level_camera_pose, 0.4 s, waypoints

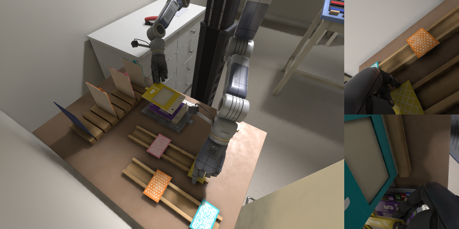R -60 487 551, 14 6 -99, -4 100 5, 0, tips 14 39 124, 23 53 125, 7 54 125, -10 43 56, -22 42 51. L 103 550 196, 0 100 0, 48 0 88, 61, tips 15 5 125, 15 -98 126, 6 -43 74, -9 -40 66, -21 -39 60. Base. Camera 571, 1 79 61, 100 -1 0
R485622388514506401496600505000t500500500i500500500m500500500r500500500l500500500 L526637299500600500548500588061t500500500i500500500m500500500r500500500l500500500 B500500500

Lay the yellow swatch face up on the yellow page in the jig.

R490621384509505400497600504000t503520492i498491496m499492496l501499501 L526637299501600500548500588054t500496500i500506500l500500499
